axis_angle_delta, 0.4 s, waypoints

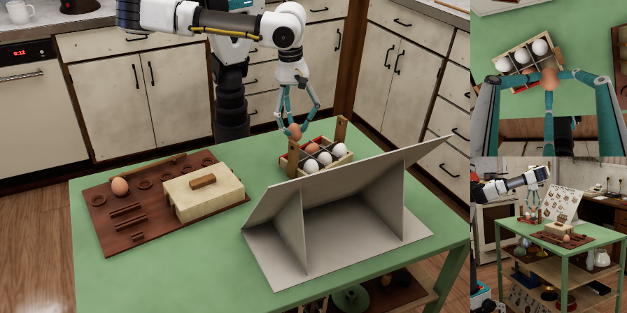R 590 -86 138, 7 8 -99, -70 -71 -11, 31, tips 0 -20 199, 20 12 199, -19 12 199. Base. Camera 1343 -627 737, -72 34 -60, 45 89 -3

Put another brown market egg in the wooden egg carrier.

position: 0.2 0.6 -4.3; rotation: 0.14 -0.15 0.98 2.4; gripper: 1.7; thumb: 0.0 1.4 -0.4; index: -2.1 -1.2 -0.8; middle: 1.9 -1.1 -0.7
base: 0.0 0.0 0.0
